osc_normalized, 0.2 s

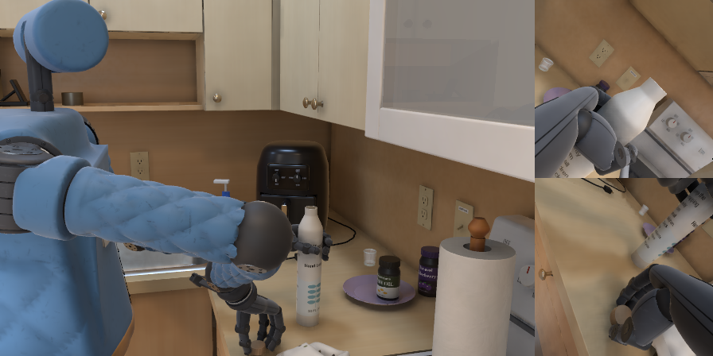R 406 3 19, -1 0 -100, 83 56 -1, 30, tips 17 21 124, 25 67 125, 6 69 125, -14 61 121. L 570 71 196, 55 -82 -14, -83 -56 0, 23, tips 17 -24 122, 25 -68 123, 6 -59 123, -14 -66 120. Camera 213 -940 570, 22 96 -20, 97 -23 0

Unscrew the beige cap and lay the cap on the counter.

[0.000, 0.000, 0.000, 0.000, 0.000, 0.000, 0.10, -0.001, -0.046, 0.000, 0.007, 0.069, 0.000, 0.000, 0.057, 0.000, -0.007, 0.048, 0.000, 0.000, 0.000, 0.000, 0.000, 0.000, 0.000, 0.15, -0.001, 0.068, 0.006, 0.007, -0.073, 0.007, 0.000, -0.093, 0.000, -0.007, -0.060, 0.005]
